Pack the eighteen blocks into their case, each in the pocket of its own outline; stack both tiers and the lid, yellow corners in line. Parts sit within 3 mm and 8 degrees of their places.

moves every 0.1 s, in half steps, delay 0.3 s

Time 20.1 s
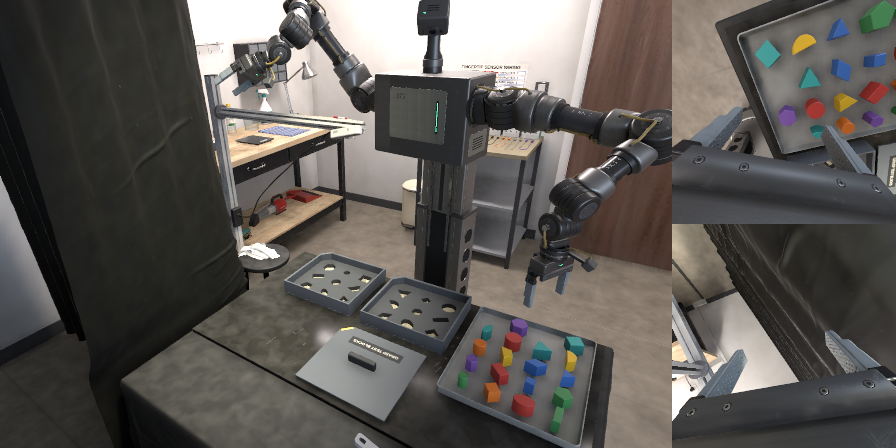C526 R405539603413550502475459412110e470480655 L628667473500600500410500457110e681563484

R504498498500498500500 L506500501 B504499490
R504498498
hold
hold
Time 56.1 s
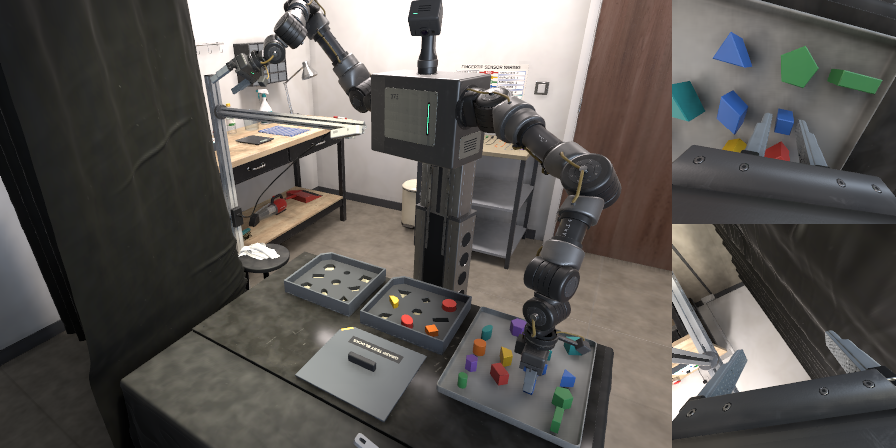C526 R401539612414550507469459414110e469480660 L608696430500600500442500419034e635580462

L500494500
L500468500
L498440504500502500500
L486422525500508500500
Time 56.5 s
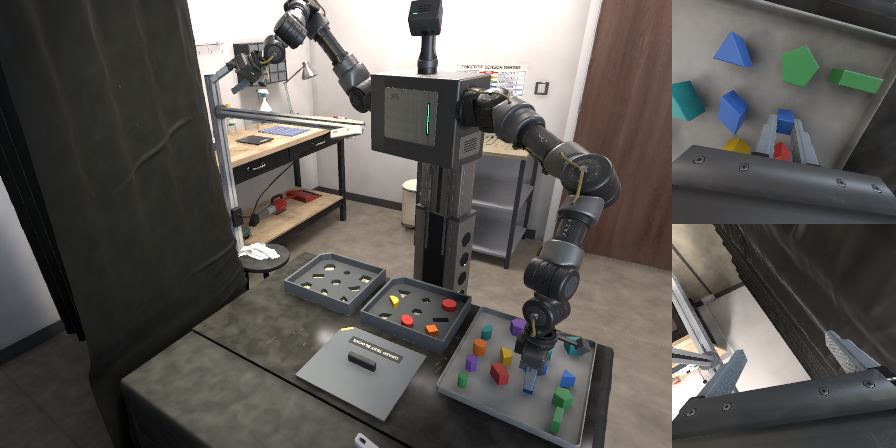C526 R401539612414550507469459414110e469480660 L608696430500600500442500419020e636580462

L473426555500518500500
L458444583500524500500
L450466599502526500500e506482499
L444486608502526500500
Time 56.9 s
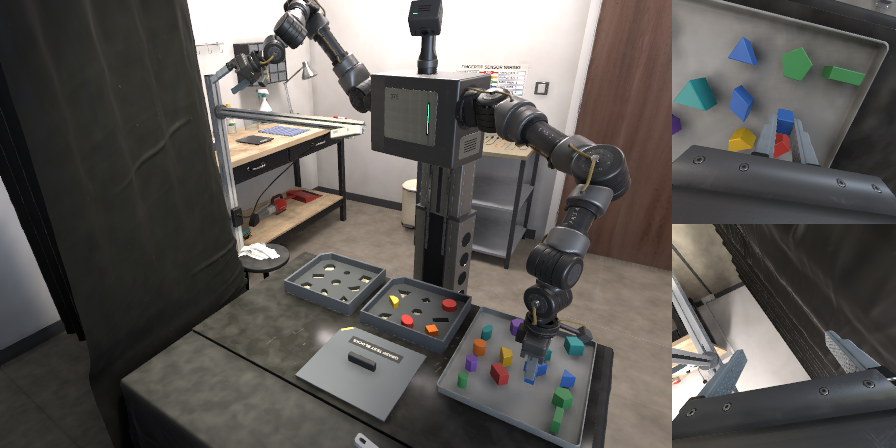C526 R401539612414550507469459414110e469480660 L607686432500600500440500420020e641574462

L442494608502526500500
L445500610502526500500
L445500610502526500500
L447500610500526500500
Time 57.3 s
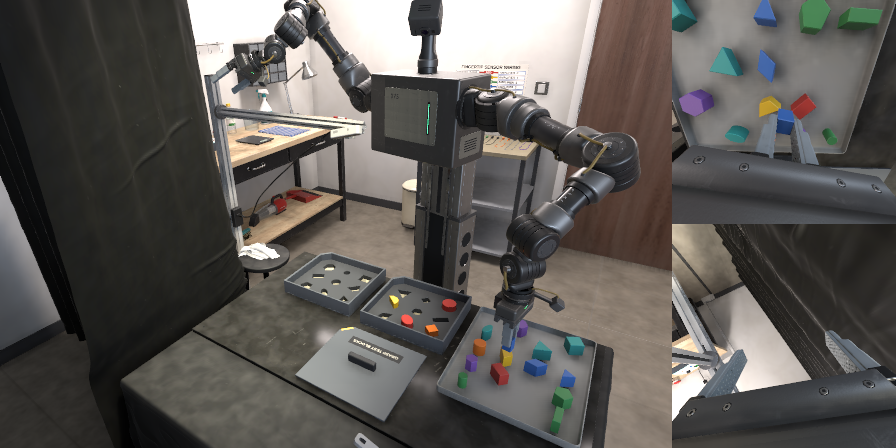C526 R402539612414550507469459414110e469480660 L598678450500600499428499431020e644570462

L445498610500526500500e430526487
L445500610500526500500e414526486
L443500610502526500500
L444500608502526500500
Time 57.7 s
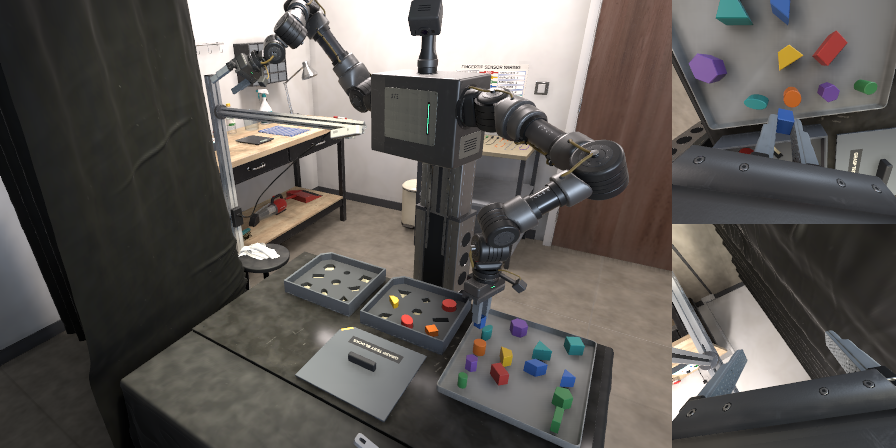C526 R402539612414550507469459414110e469480660 L587678472500600500416500445020e636574460

L446500608500526500500
L446502608500524500500
L446508606500524498500e356544524
L455524589500522498500e379546532
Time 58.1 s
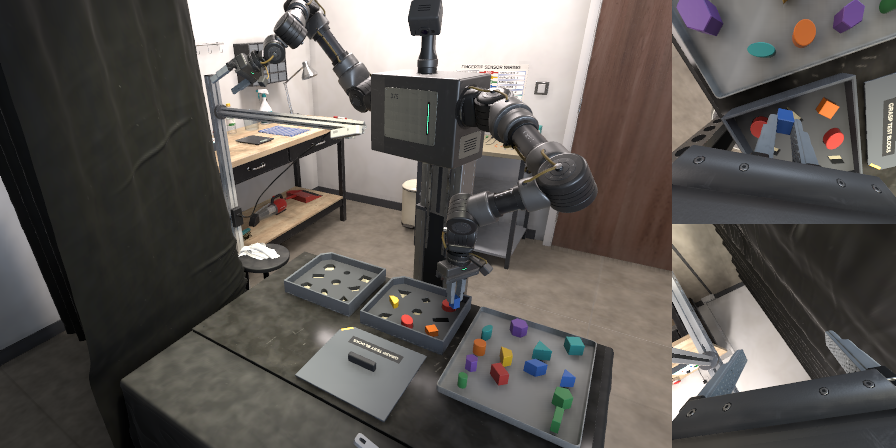C526 R401539612414550507469459414110e469480660 L576678493500600500408500461020e618580459

L465542568500518500500e413550539
L482548538
L495542515
L502530502
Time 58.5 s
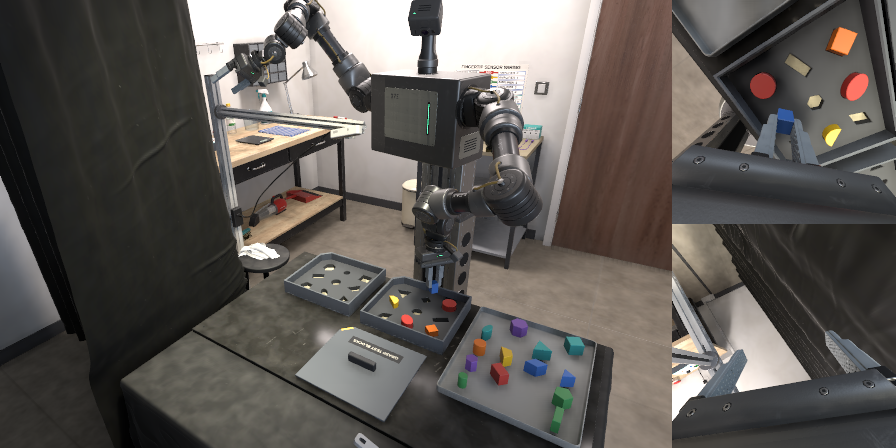C526 R401539612414550507469459414110e469480660 L565680514500600500403500477020e591589463

L502520498
L500510500
hold
hold
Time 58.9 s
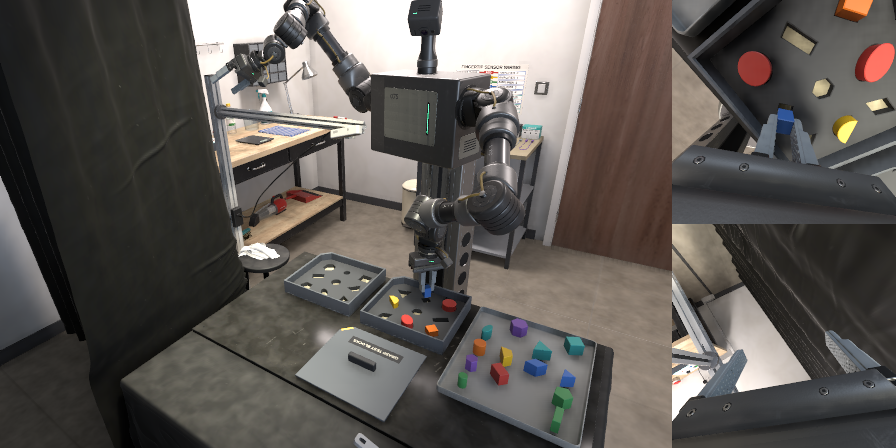C526 R401539612414550507469459414110e469480660 L563688519500600500402500481020e588596467

L500500500
hold
L500504500
L498510500500502500500
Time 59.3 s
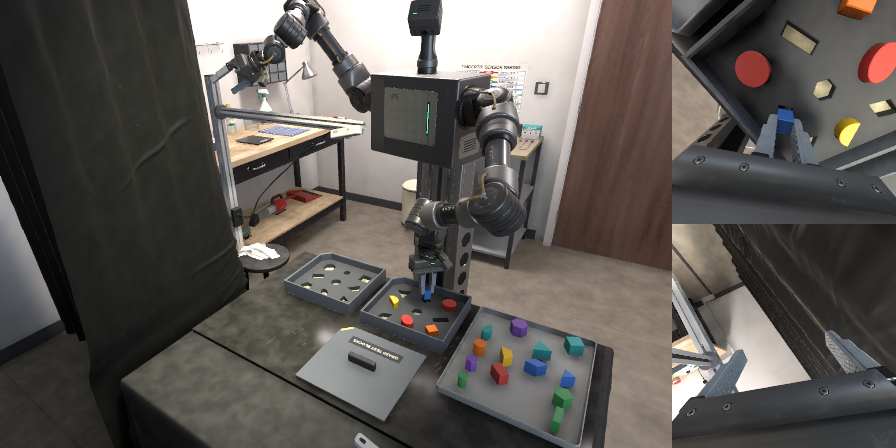C526 R401539612414550507469459414110e469480660 L563690519500600500402500481020e589597467

L498518500
L498520500
L500520500
L500520500
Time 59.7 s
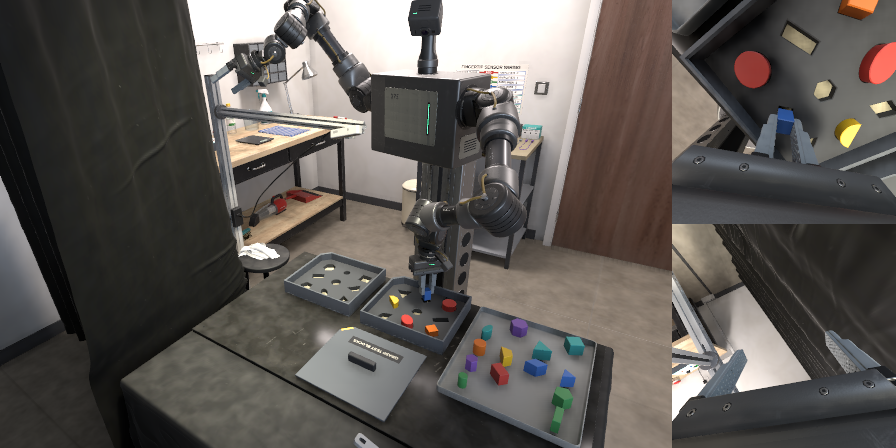C526 R402539612414550507469459414110e469480660 L563691519500600500402500481020e589598468

L500518500
hold
L500502500
hold
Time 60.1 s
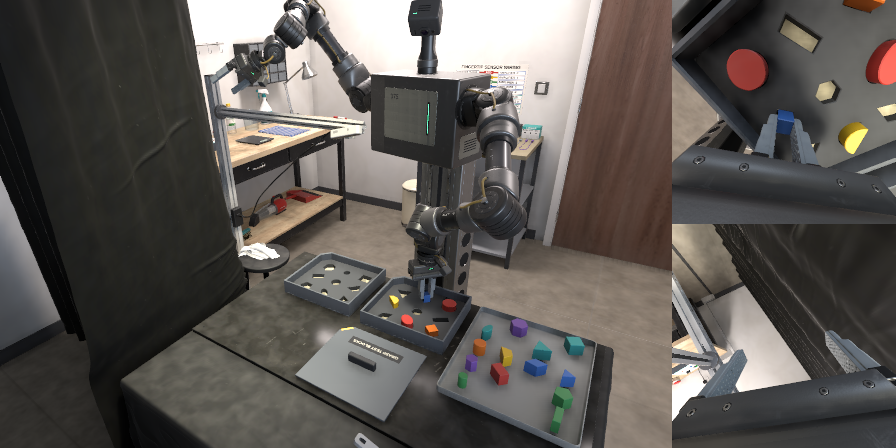C526 R401539612414550507469459414110e469480660 L563695519500600500402500482020e590600469

hold
L500502500500500500510
hold
hold
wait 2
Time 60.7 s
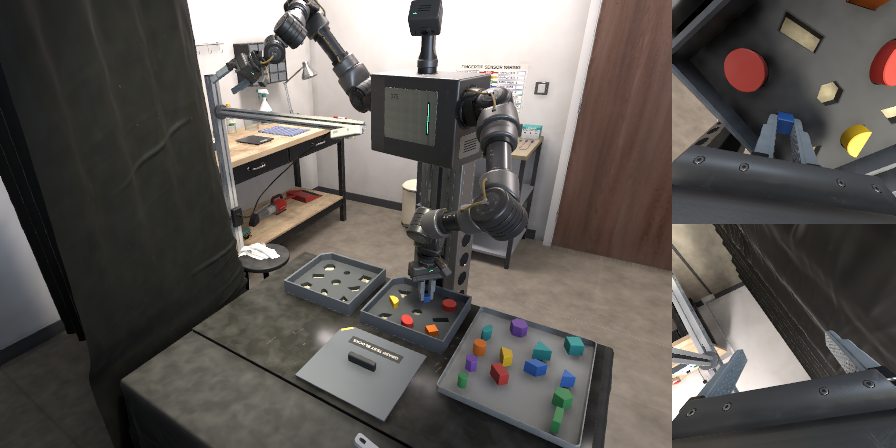C526 R401539612414550507469459414110e469480660 L563696519500600500402500481020e591601469

hold
L500484500
L500458500
L503438486500496500500
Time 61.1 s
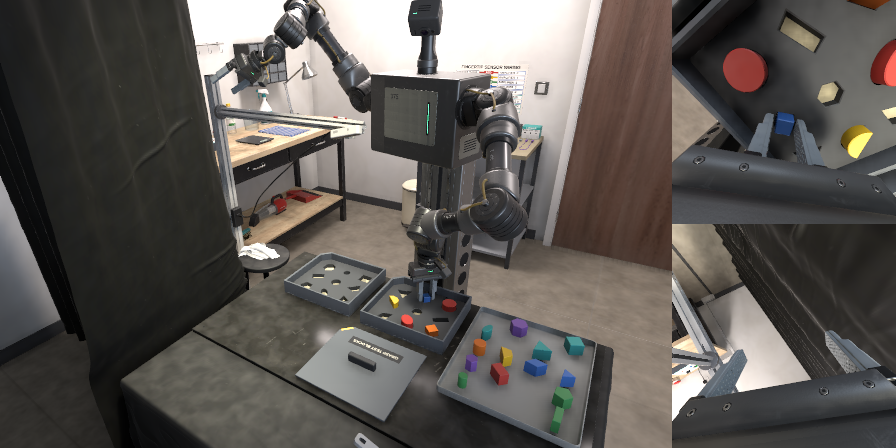C526 R401539612414550507469459414110e469480660 L563696519500600500402500481030e591601469

L510432459500488500500
L517446428500480498500
L523470407500478498500e581442464
L528490395500478500500e594450473
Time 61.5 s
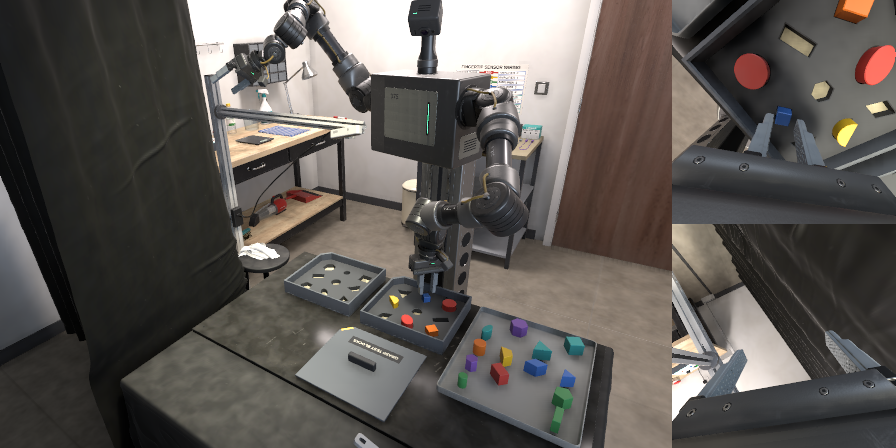C526 R401539612414550507469459414110e469480660 L563687517499600500402500480030e590597467

L527498389500478500500
L527500391500478500510
L525498391500476500500
L526500393500478500500
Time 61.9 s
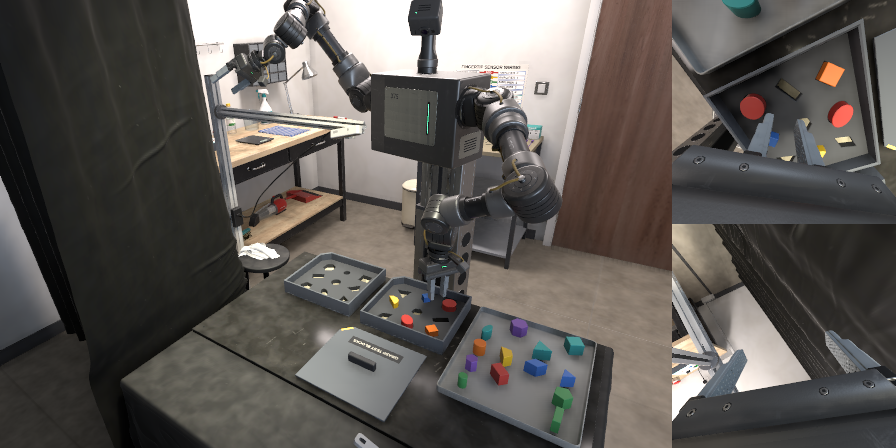C526 R401539612414550507469459414110e469480660 L568682498500600500406500465030e604586460

L525500391500478500500
L527502391500478500500
L525504391500478500500
L524508399498478500500e518488500
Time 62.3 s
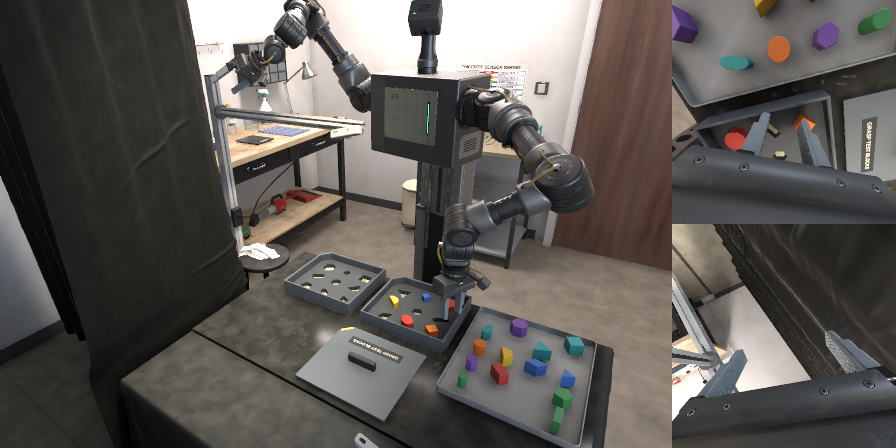C526 R401539612414550507469459414110e469480660 L573682477500600500413500451040e619580458

L520516416498482500500e506494499
L514522440498488500500
L507526469
L503526488
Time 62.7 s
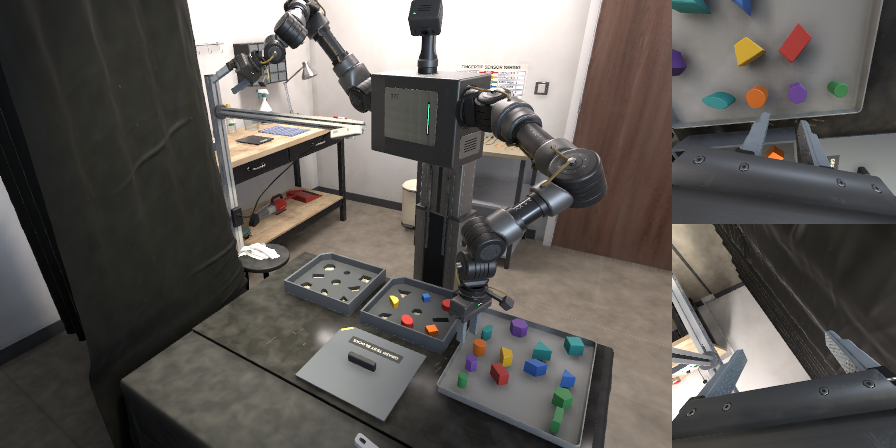C526 R402539612414550507469459414110e469480660 L578683456500600500421500439040e626577459

L502520498
L500512500
L500506502
L500502500
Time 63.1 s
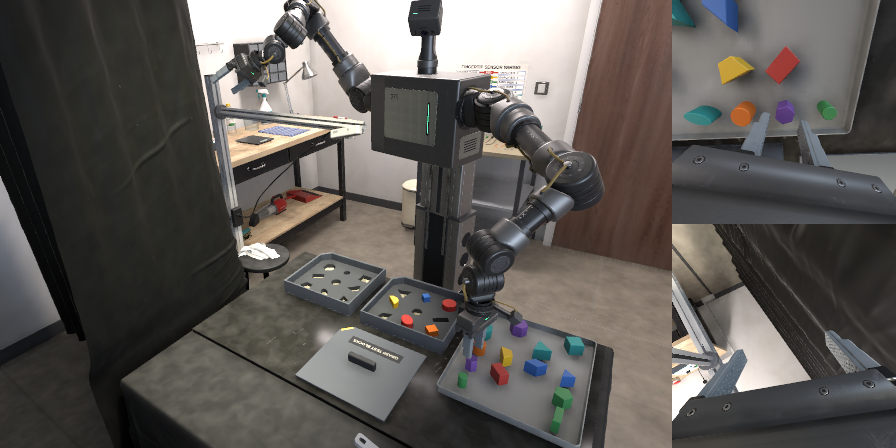C526 R401539612414550507469459414110e469481661 L579688450500600500423500436040e625578459

hold
hold
L498518500500498500500
L498534498
L498536498
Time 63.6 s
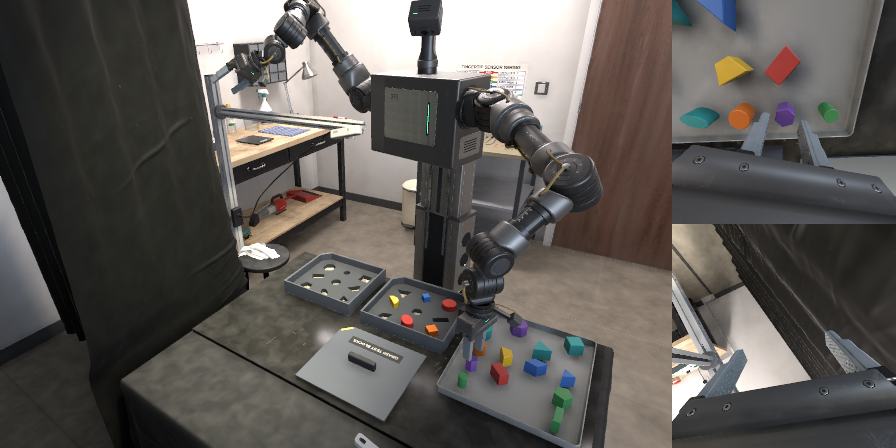C526 R401539612414550507469459414110e469481661 L579689450500600500423500436040e624579459

L500526498
hold
L502504502
hold
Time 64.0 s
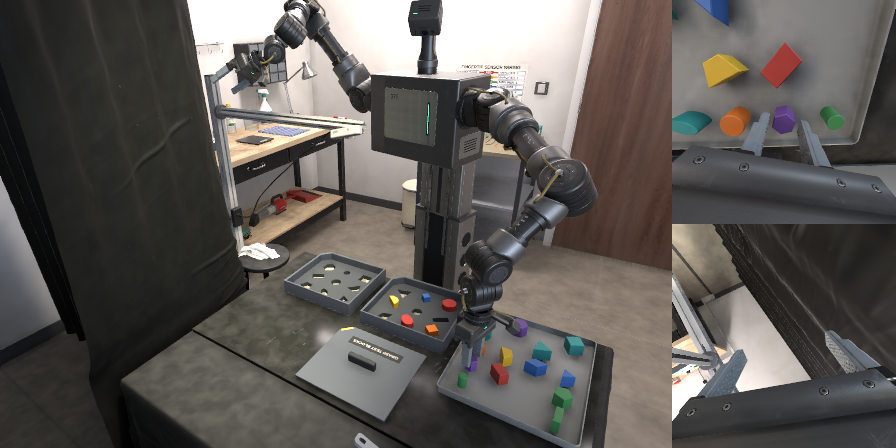C526 R401539612414550507469459414110e469481661 L578695449500600500424500435040e622582460

L500500500500500500460
hold
hold
hold
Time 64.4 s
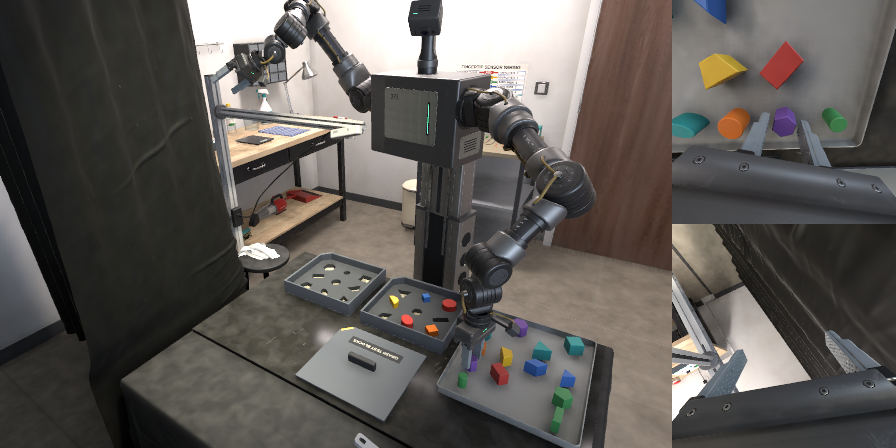C526 R401539612414550507469459414110e469481661 L579696450500600500424500435040e622583460

hold
hold
L500484502
L500454502
L493426513500504500500
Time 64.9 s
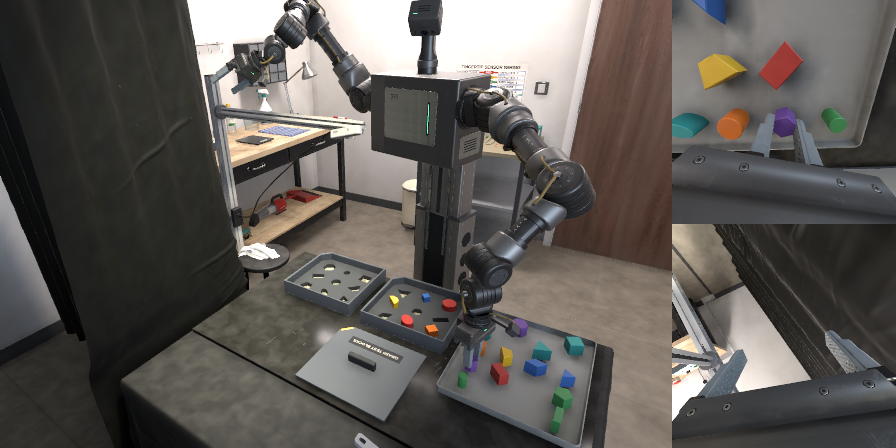C526 R401539612414550507469459414110e469481660 L579696449500600500424500435026e621583460

L483414534500514500500
L470430563500522500500e499464492
L461456588500526500500
L452480605502528500500
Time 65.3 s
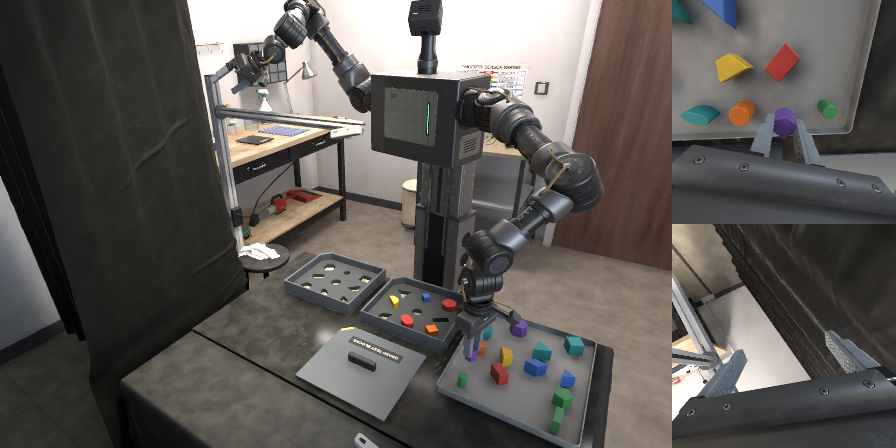C526 R401539612414550507469459414110e469481660 L578686451500600500423500437026e625579459

L449494610502528500500
L449500610502528500500
L449500610500526500500
L449500610500526500500e402522508
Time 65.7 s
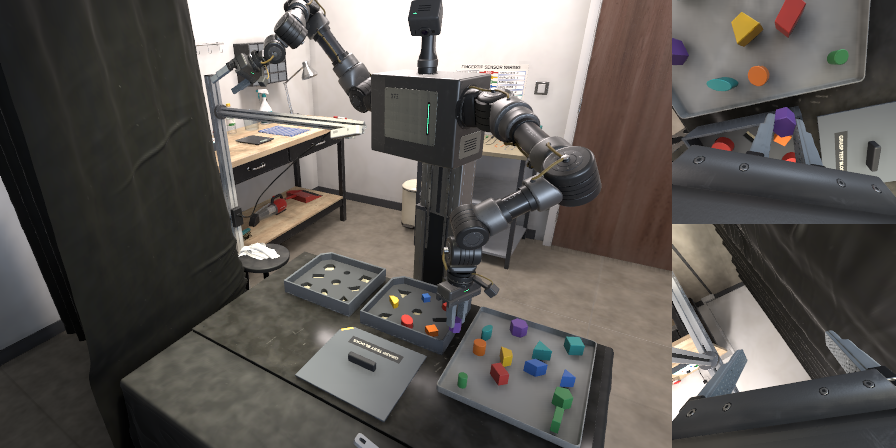C526 R401539612414550507469459414110e469480660 L570678469500600500413499452026e622575458

L449502610500528500500
L456516599502526498500
L466536578502520498500
L477548551500512500500
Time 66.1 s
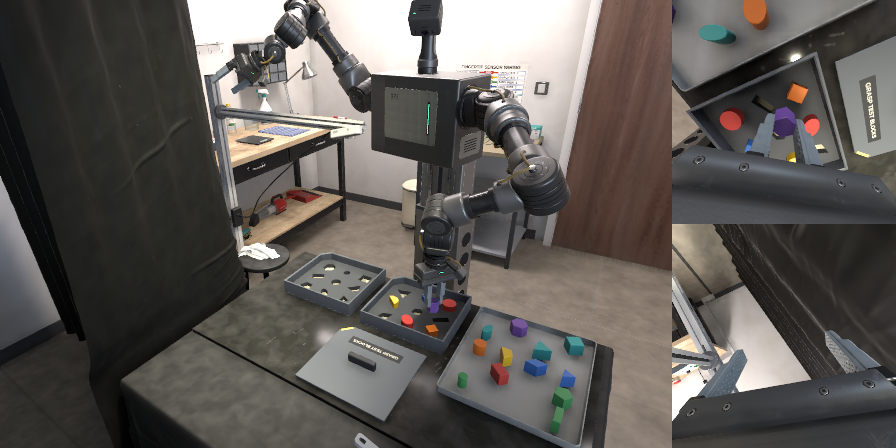C526 R402539612414550507469459414110e469480660 L560678490500600500405499468026e606580458

L490546523500506502500
L499536506
L502524498
L500514498
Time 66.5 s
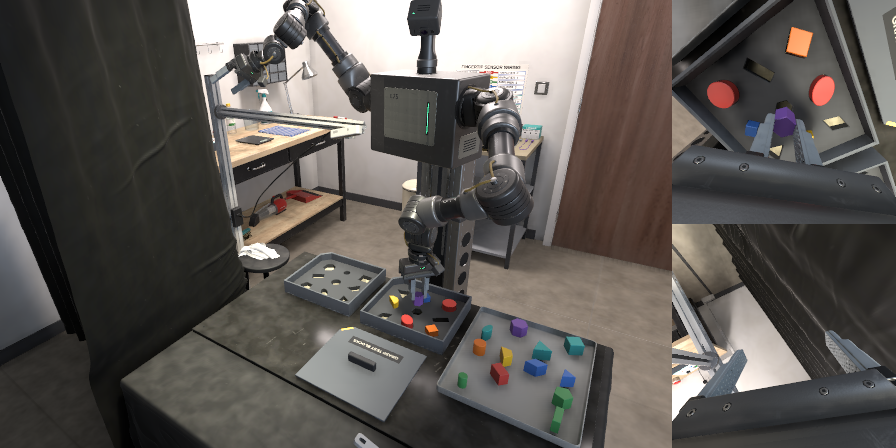C526 R401540612414550507469459414110e469480660 L553685504500600500402500481026e590588463

L500506500
hold
hold
hold
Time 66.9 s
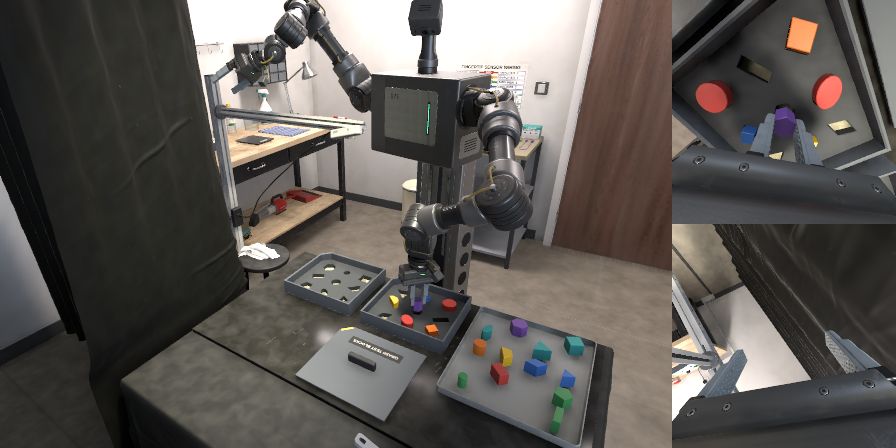C526 R402539612414550507469459414110e469480660 L553690504500600500402500481026e591592464

L502506498
L500514498
L500518498
L500520500
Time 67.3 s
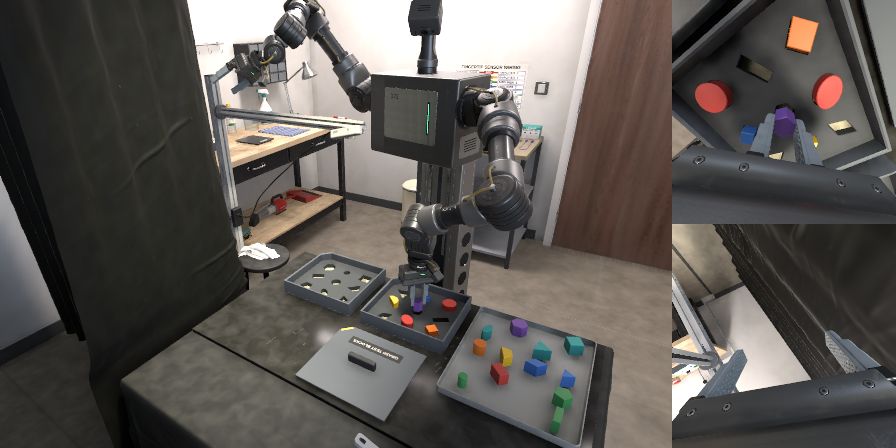C526 R401539612414550507469459414110e469480660 L553690504500600500402500481026e591592464

L500520500
L500522500
L500514500
hold
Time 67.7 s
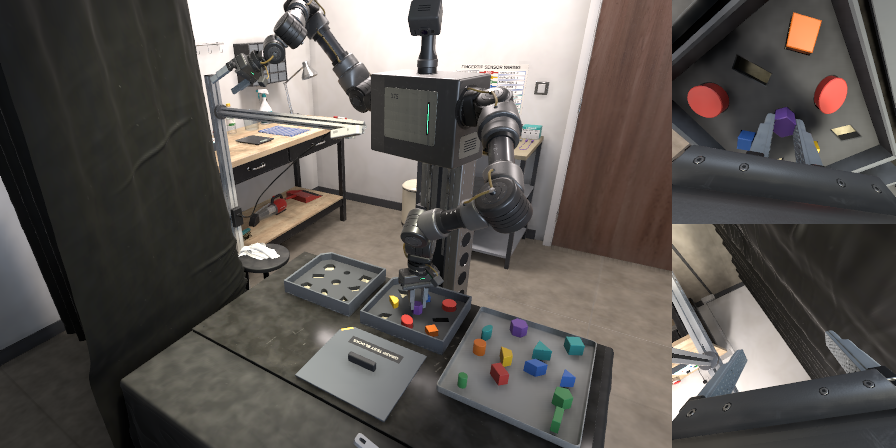C526 R401539612414550507469459414110e469480660 L553693504500600500402500481026e591594465

hold
L500500500500500500510
hold
hold
hold
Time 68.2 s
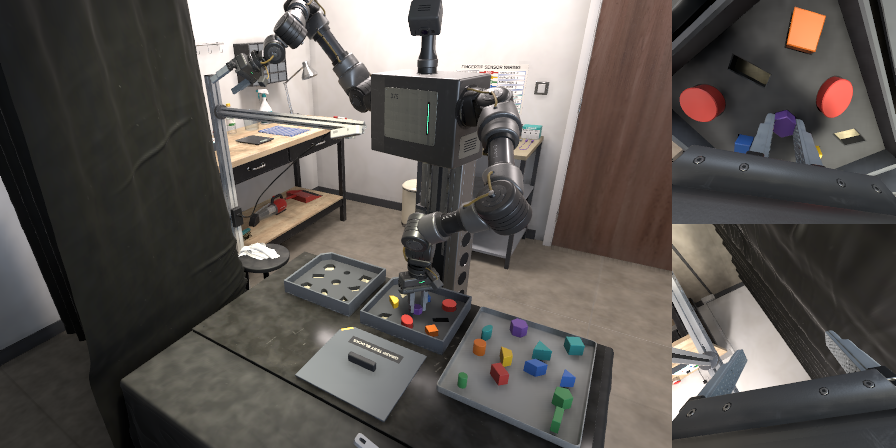C526 R401539612414550507469459414110e469480660 L553696504500600500402500481026e591596466

L500496500
L500472500
L506444497500502500500
L528430483500514500500e523446474
L557436466500526500500
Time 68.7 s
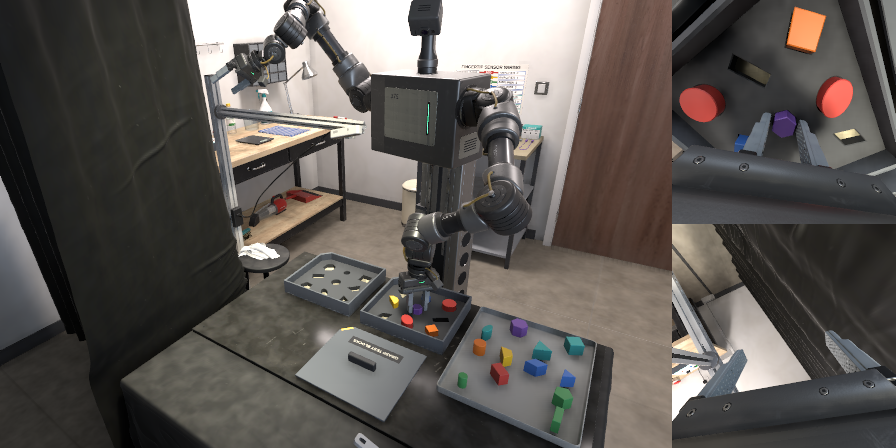C526 R401539612414550507469459414110e469480660 L553696504500600500402500481036e591596466

L581460450500534500500
L595482440500534500500
L600498438500534500500
L600500438500534500515
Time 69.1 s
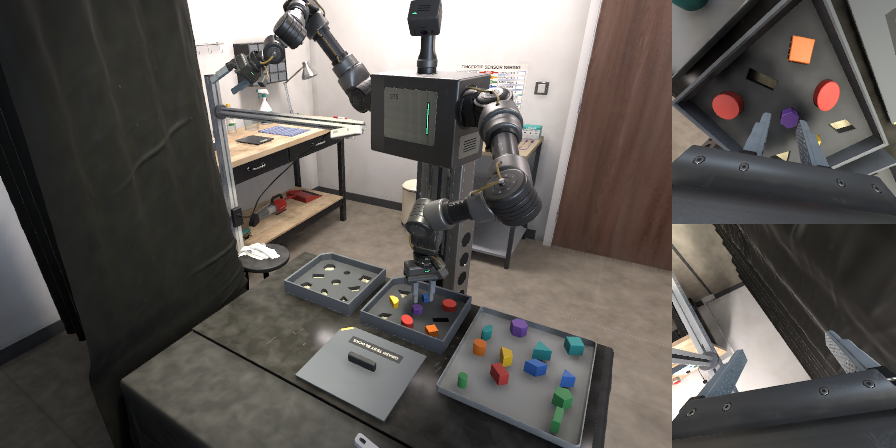C526 R401540612414550507469459414110e469480660 L558684501500600500401500489036e597587461

L601500440500536500500
L600500438500536500500e616460515
L598500438500534500500
L598500438500534500500
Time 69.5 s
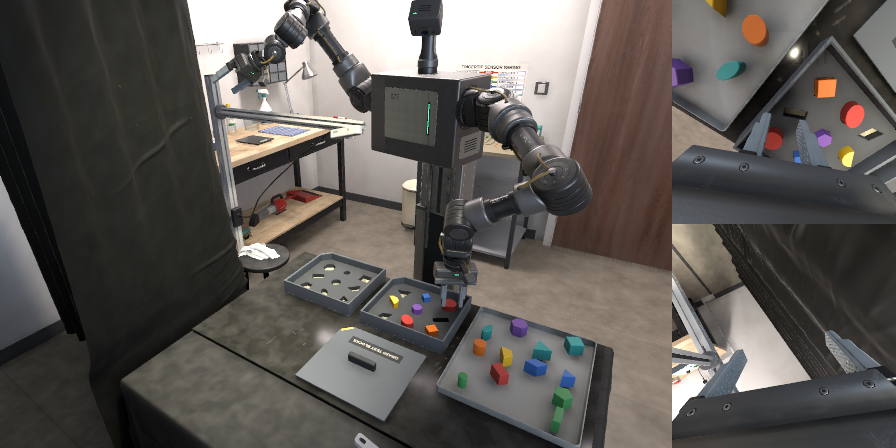C526 R402539612414550507469459414110e469480660 L578682489500600500401500513036e621580459

L602500438500534500500
L600502438498536500500
L598504438498536500500
L597508440500534500500
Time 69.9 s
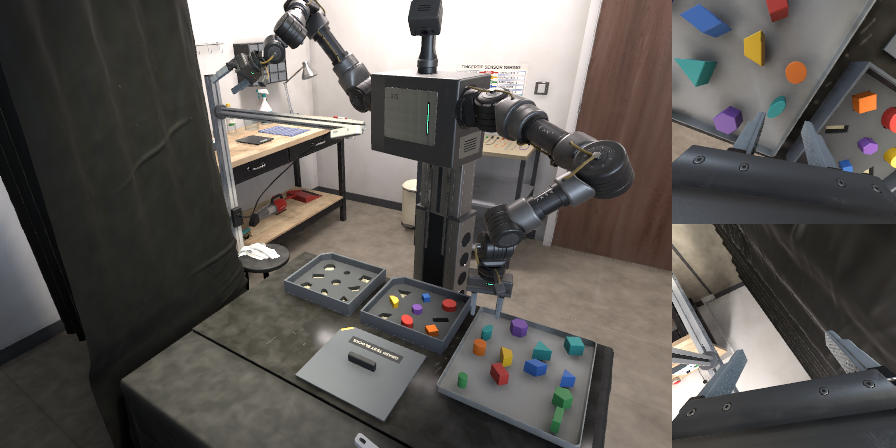C526 R401539612414550507469459414110e469480660 L597682477500600500407500536051e643573463

L587512447500530500500
L574516454500526500500
L549522469500516500500
L526526481
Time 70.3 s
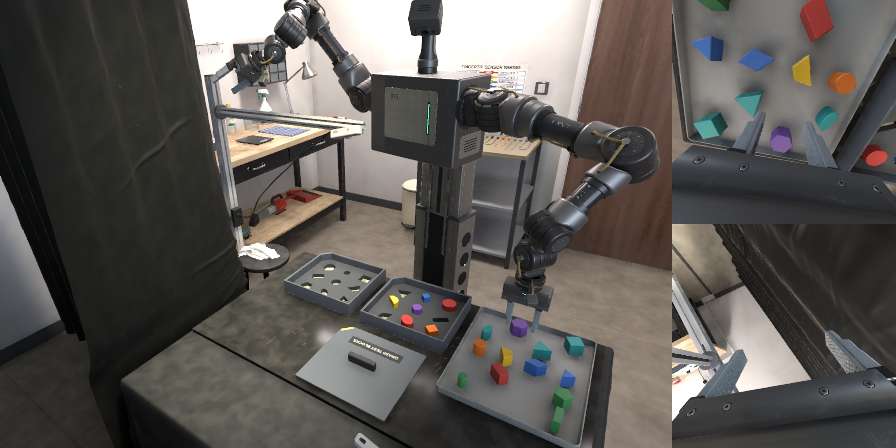C526 R402539612414550507469459414110e469480660 L617683464500600500418500557051e659567469

L507524493
L502518500
hold
hold
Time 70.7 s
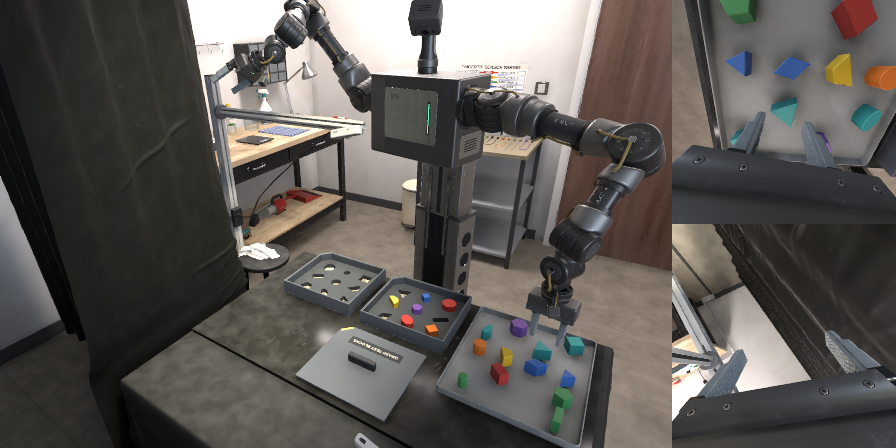C526 R402539612414550507469459414110e469480660 L628687457500600501426499567051e662567471

hold
L500520500
L498536500
L498538500
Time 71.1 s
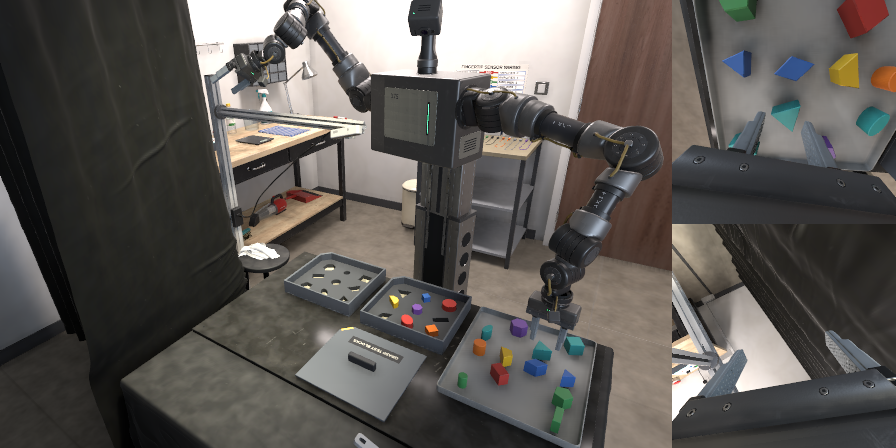C526 R401539612414550507469459414110e469480660 L628689457500600500426500567051e661568470

L500526500
L500512500
hold
hold
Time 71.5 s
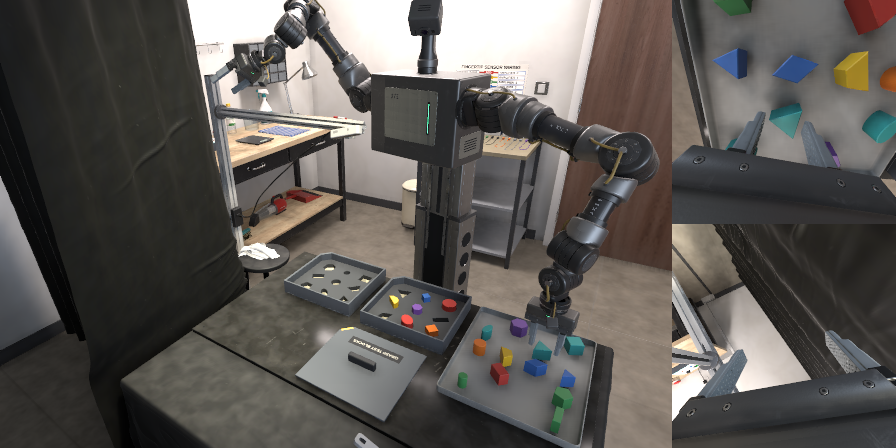C526 R401539612414550507469459414110e469480660 L628694457500600501426500567051e658571469

L500500500498500500460
L500500500498500500460
L500500500500500500460
L500500500500500500460
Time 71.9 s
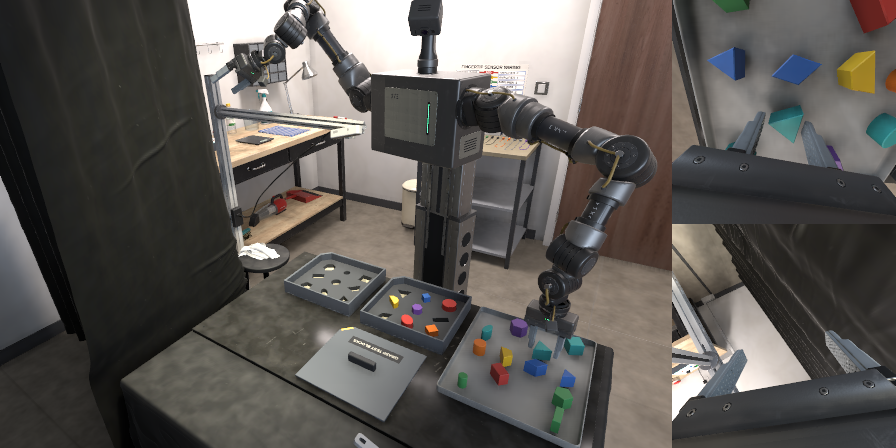C526 R402539612414550507469459414110e469480660 L628696457500600500426500567051e657572469

L500500500500502500490
L500500500500502500490
L500484500500500500490
L500456500
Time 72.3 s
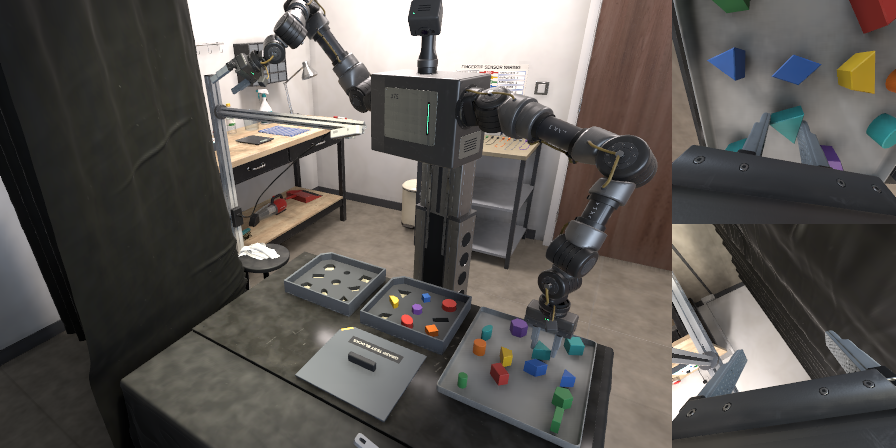C526 R401539612414550507469459414110e469480660 L628696457500600500425500567038e657572469

L489430509500494500500
L471420527500486500500
L447432550502478500500
L428454567502474500500
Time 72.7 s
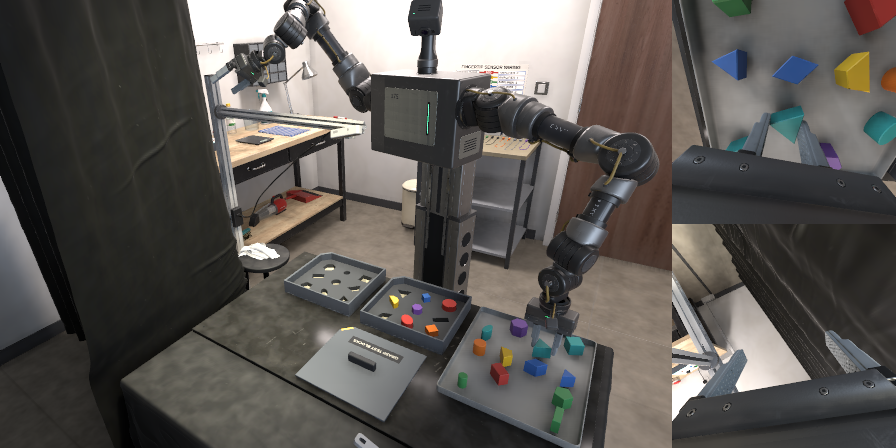C526 R401539612414550507469459414110e469480660 L628693457500600500426500567038e659570470

L415476577502472500500e457510474
L409490579500472500500
L411494579500472500500
L414498583502472500500
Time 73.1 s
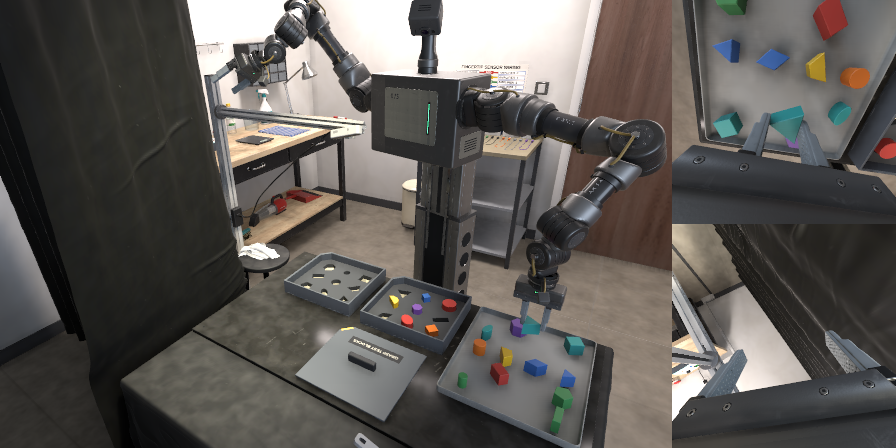C526 R402539612413550507469459414110e469480660 L619679466500600500418500557038e662566471

L412498581502470500500
L412500581502472500500
L412500581500472500500
L412500581500472500500e356542482
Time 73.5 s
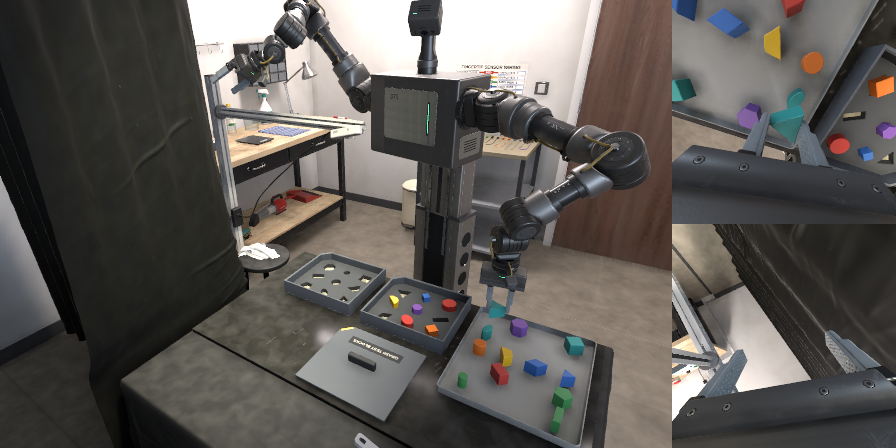C526 R401539612414550507469459414110e469480660 L602678481500600500408500540038e648571464

L411500579500470498500e342540492
L411500579500470498500e336536504
L412500581500472500500e337532518
L414500581500472500500
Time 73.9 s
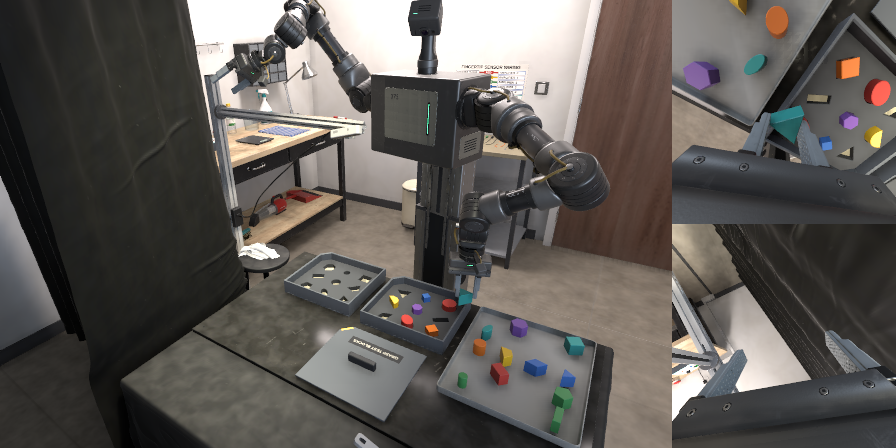C526 R402539612414550507469459414110e469480660 L584678498499600500402500521038e623580459

L414500581500470500500
L412502581502470500500e345504556
L421516572500474500500e367504557
L439536556500480500500e413520551
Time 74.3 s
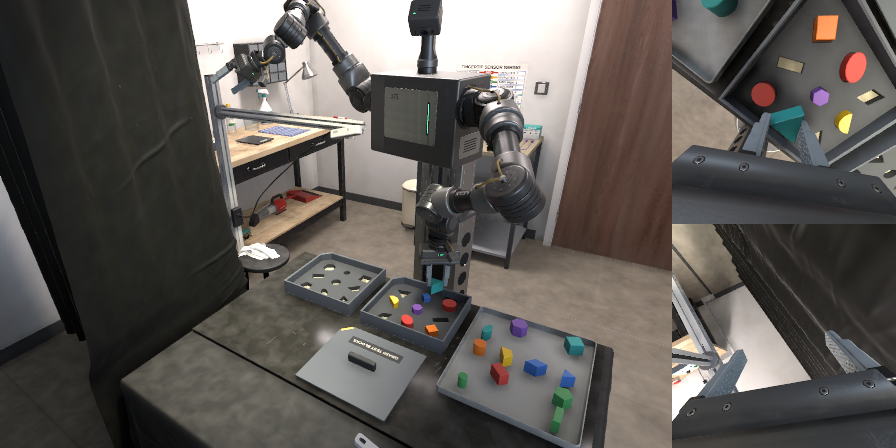C526 R401539612414550507469459414110e469480660 L567678513500600500400500502038e591586462

L463546536500486500500
L483544516
L496534502
L502526498
